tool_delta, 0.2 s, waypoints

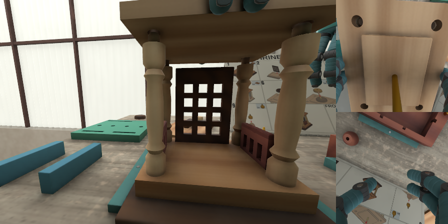R 358 -34 268, 0 100 0, -94 0 -35, 45, tips 0 -32 145, 12 30 146, -12 30 146. L 56 -71 161, 0 100 1, 11 -1 99, 126, tips 0 78 143, 12 -71 145, -12 -71 145. Base. Camera 118, 0 14 99, 100 0 0

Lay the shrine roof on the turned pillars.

R500500500500500500501t500500500i500500500m500500500 L500500504501500500491t500468508i500523504m500525504
